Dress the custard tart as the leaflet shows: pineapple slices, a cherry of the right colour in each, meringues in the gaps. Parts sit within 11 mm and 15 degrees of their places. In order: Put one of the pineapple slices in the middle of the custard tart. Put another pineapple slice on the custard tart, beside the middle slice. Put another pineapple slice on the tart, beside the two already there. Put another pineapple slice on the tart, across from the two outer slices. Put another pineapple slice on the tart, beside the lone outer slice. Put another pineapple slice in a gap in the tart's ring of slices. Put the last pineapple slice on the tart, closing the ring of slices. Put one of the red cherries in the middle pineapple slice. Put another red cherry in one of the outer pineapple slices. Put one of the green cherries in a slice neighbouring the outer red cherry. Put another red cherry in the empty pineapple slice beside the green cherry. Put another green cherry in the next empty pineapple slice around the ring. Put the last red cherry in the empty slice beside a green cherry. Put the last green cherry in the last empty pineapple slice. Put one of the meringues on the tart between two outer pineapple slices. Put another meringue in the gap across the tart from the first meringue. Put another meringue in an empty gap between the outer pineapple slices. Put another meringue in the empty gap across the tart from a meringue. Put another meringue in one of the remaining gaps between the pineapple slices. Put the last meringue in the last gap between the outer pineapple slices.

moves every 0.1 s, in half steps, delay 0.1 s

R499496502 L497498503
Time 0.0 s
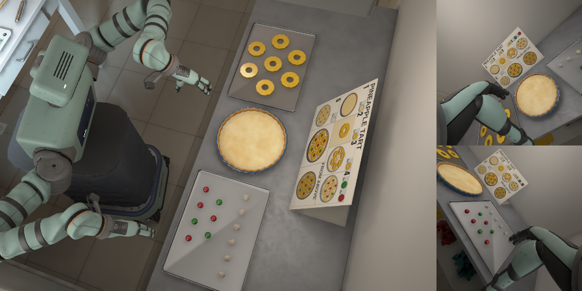C567 R416772295500600500599500489081t513490603i518589604m503590605e321728277 L458752401500600500401500511081t513510603i518411604m503410605e428732475

B502502499
B508509495
B515518491
B523526487
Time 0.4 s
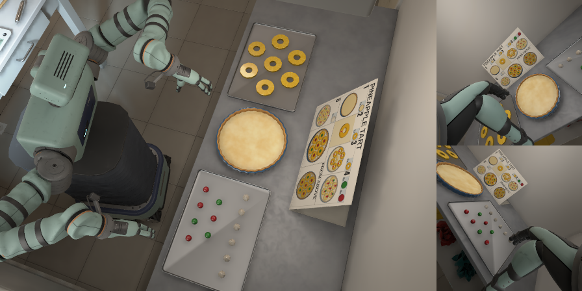C567 R416772295500600500599500489081t513490603i518589604m503590605e322728278 L459751401500600501401500512081t513510603i518411604m503410605e430732476

L505500509 B530533483
B535539480
B539543478
B542546476
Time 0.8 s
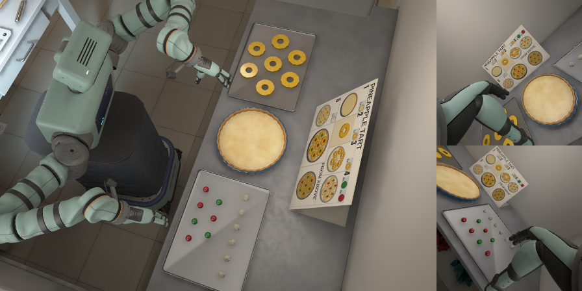C567 R426773304500600500599500484081t513490603i518589604m503590605e331728290 L474752408500600500401500516081t513510603i518411604m503410605e447732483

B544548475
B544548475
B542546476
B538542478
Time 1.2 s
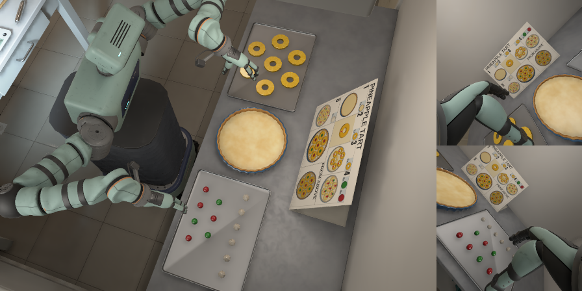C567 R442772316500600500597500475081t513490603i518589604m503590605e343728309 L498752415500600500403500525081t513510603i518411604m503410605e475732491

B534538481
B528532484
B522524488
B514516492
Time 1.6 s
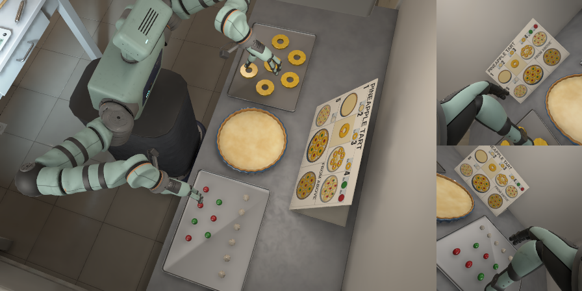C567 R452772323499600500596500471081t513490603i518589604m503590605e354728323 L513752419500600500404500530081t513510603i518411604m503410605e497732497

R493498497 B507508496
hold
hold
hold
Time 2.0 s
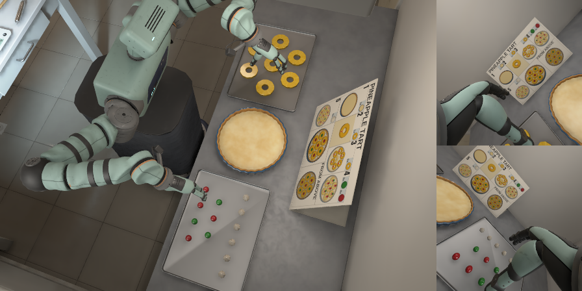C567 R454772325500600500595500469081t513490603i518589604m503590605e357728326 L517752420500600500405500531081t513510603i518411604m503410605e502731498

hold
hold
hold
hold
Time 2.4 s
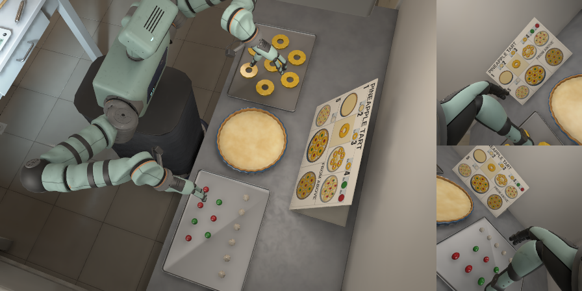C567 R455772325500600500595500469081t513490603i518589604m503590605e358728326 L517752420500600500405500531081t513510603i518411604m503410605e503732498

hold
R496486502e502476507 L495486503e489474507
R495468503498500499500e500440518 L495468503498500499500e472434516
R493450505e500420518 L493448505e463416517
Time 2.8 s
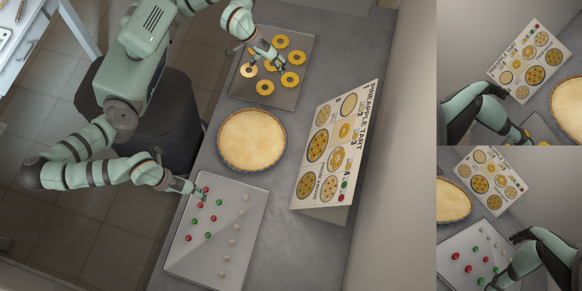C567 R454772324500600500595500469081t513490603i518589604m503590605e357726327 L517751419500600500405500531081t513510603i518411604m503410605e501729498

R493444505e506420512 L492442507e464418509
R497450503e509430505 L496450505e471432504
R503458500e510440498 L504460501500500500500e477444502
R504466498e509446495 L507470501e482450500
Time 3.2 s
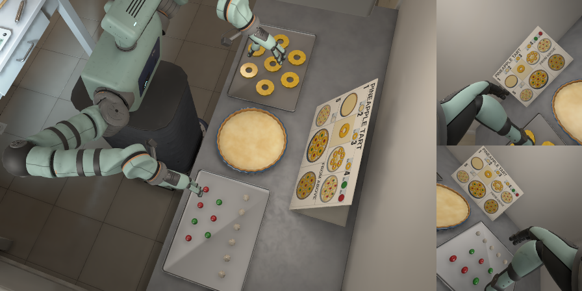C567 R453759325500600499595500469081t513490603i518589604m503590605e357709331 L516738420501600500405501531081t513510603i518411604m503410605e493711501

R503480500e512452492 L506482499e486460501
R502494501500500500500e512472494 L502496501499500502500e493480499
Re508492499
L500500503500500500500
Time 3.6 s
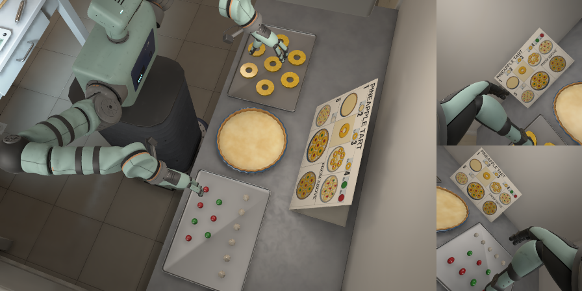C567 R454757324500600500595500469081t513490603i518589604m503590605e359699330 L517736420500600500405500531081t513510603i518411604m503410605e490702502

hold
R497494503
hold
Li499500500m500511500
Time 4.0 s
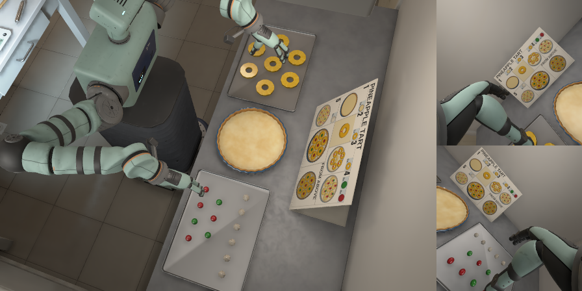C567 R455757324500600500595500469081t513490603i518589604m503590605e359699331 L517736420500600500405500531081t513510603i518411604m503410605e490702501

Li497500500m500533492
Li496500500m501548473
Li496500500m502541461
Lm502521465
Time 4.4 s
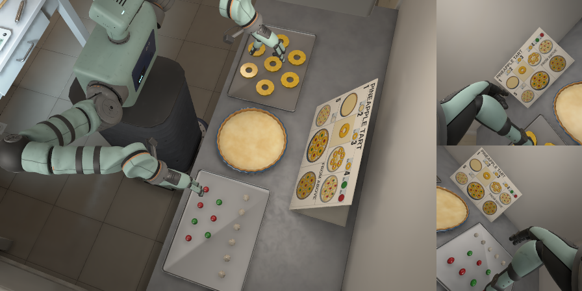C567 R454757324500600500595500469081t513490603i518589604m503590605e359699331 L517736420500600500405500531072t513510603i515411604m503442597e490702502

hold
hold
hold
hold
hold
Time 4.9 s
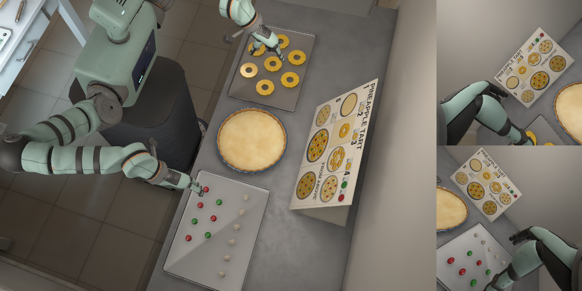C567 R454757324500600500595500469081t513490603i518589604m503590605e359699331 L517736420500600500405500531060t513510603i513412604m505463563e490702502

Ri501500500m501500500
Ri502500500
Rm502500500
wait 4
L496512512t500496501i500505501
L495528522500502500500t500490501i500510501
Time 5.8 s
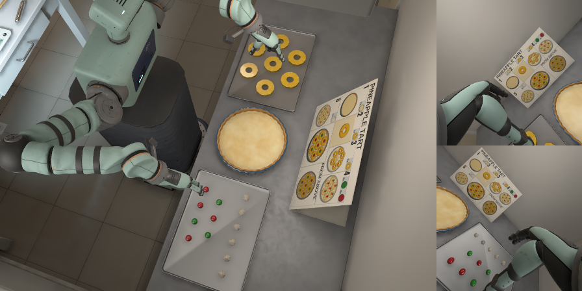C567 R454757324500600500595500469081t513490603i520589604m505590605e359699331 L517737420500600500405500531060t513510603i513412604m505463563e490702502

L493542531t500488501i500512501
L491552536500502500500t500487500i500509499
L490566544500504500500t500488500i500508499
L488576550t500488500i500510500
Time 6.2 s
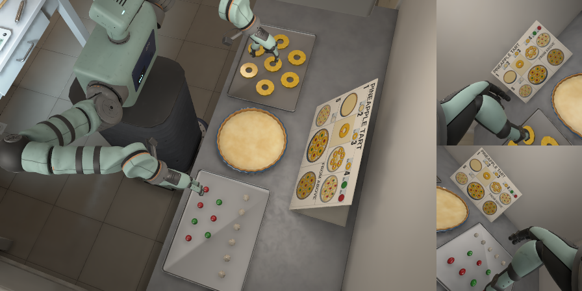C567 R454757324500600500595500469081t513490603i520589604m505590605e359699331 L516747426500600500405500533040t513497605i513426605m505463563e491706508

L487580551499504502500t500494500i500505500
L487580551t501484498i501516498m500500498
L487582551502504501500t500498500i500503500m500501500
L488582550502504501500t500501500
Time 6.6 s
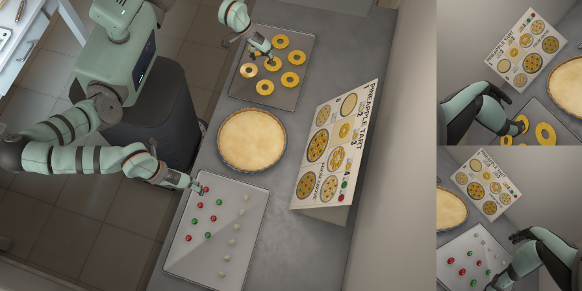C567 R454757325500600500595500469081t513490603i520589604m505590605e359699331 L513766437500600500406500535020t513484604i513439605m505463562e492715520

L488582550500504500500t499503501m500500501
L488582550500504500500
L488582550500504500500
L489584548500504500500
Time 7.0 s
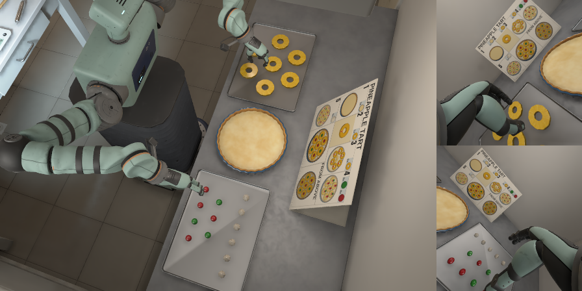C567 R454757325500600500595500469081t513490603i520589604m505590605e359699331 L511785448500600500408500538024t513486605i513436606m505463563e490725530

L488584547500504500500
L489582545500504500500
L488576540500504500500
L491566534
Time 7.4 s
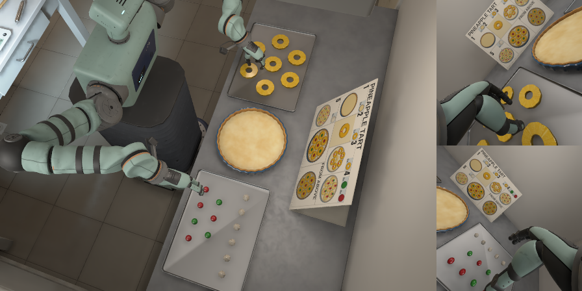C567 R454757325500600500595500469081t513490603i520589604m505590605e359699331 L509804458500600500409500541023t513485605i513436606m505463563e487735538

L494550523500502500500
L496534515
L498516506
L497502500
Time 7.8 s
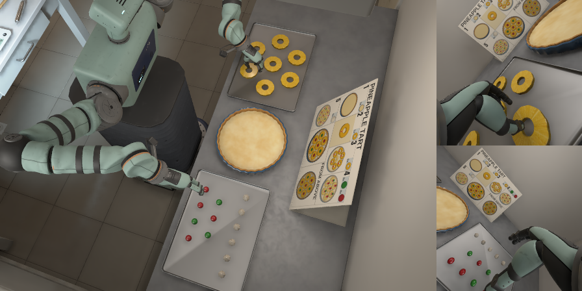C567 R454757325500600500595500469081t513490603i520589604m505590605e359699331 L508814462500600500409500542023t513485605i513436606m505463563e485742542

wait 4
L499496502
L499494502
hold
hold
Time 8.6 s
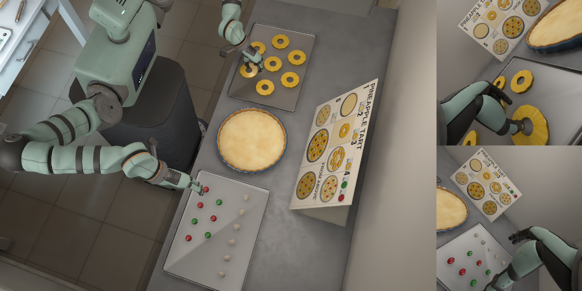C567 R454757325500600500595500469081t513490603i520589604m505590605e359699331 L508814462500600500409500542023t513485605i513436606m505463563e485742542

hold
L499512502t500493500i500505500
L502526501
L502526501t500493500i500506500
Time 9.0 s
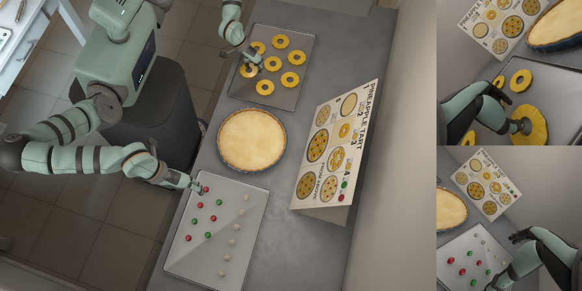C567 R454757325500600500595500469081t513490603i520589604m505590605e359699331 L508816462500600500409500542020t513482605i513438606m505463563e485743541

L499518502t500494500i500506500e505508494
L497510500t500495500i500506500
Lt500495500i500506500
Lt500499500i500506500
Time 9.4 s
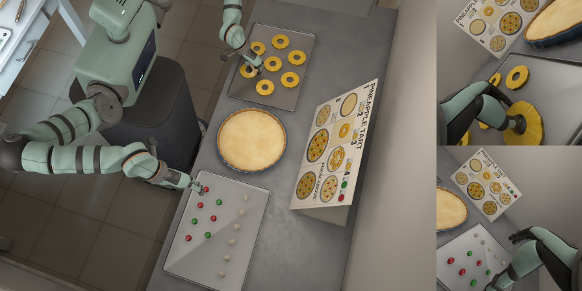C567 R454757325500600500595500469081t513490603i520589604m505590605e359699331 L508820462500600500409500542010t512476605i513444606m505463563e486745540

Lt500496499i500505499
Lt501491497i501509497m500500498
Lt502486495i502512495m500500497
Li502512496
L499494502t501486496i502513496m500500497
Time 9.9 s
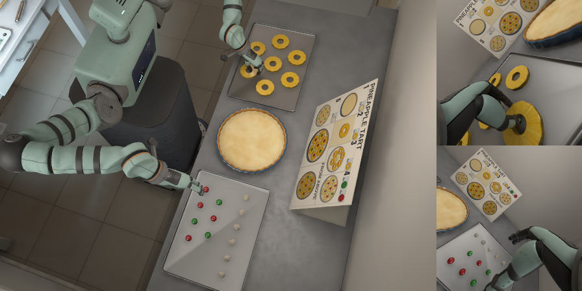C567 R454757325500600500595500469081t513490603i520589604m505590605e359699331 L508820462500600500409500542008t513475605i513446605m505463561e486745540

L499480502m500500497
L498466496500502500500
L499456476
L499454453m500500497
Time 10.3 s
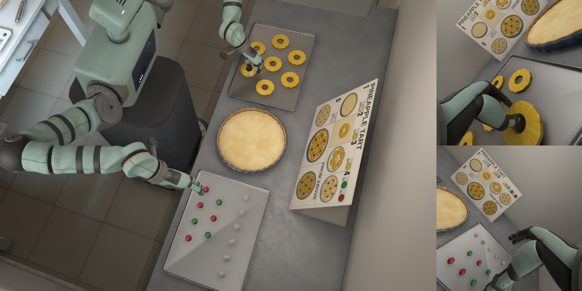C567 R454757325500600500595500469081t513490603i520589604m505590605e359699331 L508815461500600500410500543007t513474604i513446605m506463557e486743541

L499460425500502500500
L498468403
L496476394500502500500t501488496m500500498e549504398
L497482392e541502392
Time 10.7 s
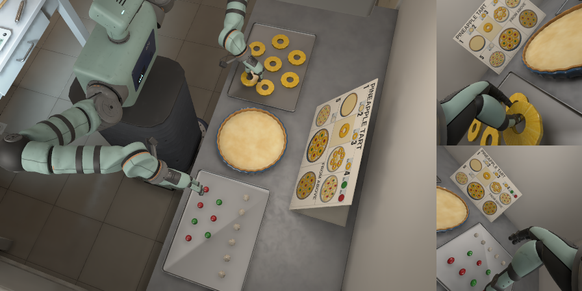C567 R454757325500600500595500469081t513490603i520589604m505590605e359699331 L508808443500600500410500544007t513474604i513446605m506463555e494742528

L497486392500502500500e532506394
L497488392e522508394
L499492393498502499500e513510395
L499494393498504499500e505512399
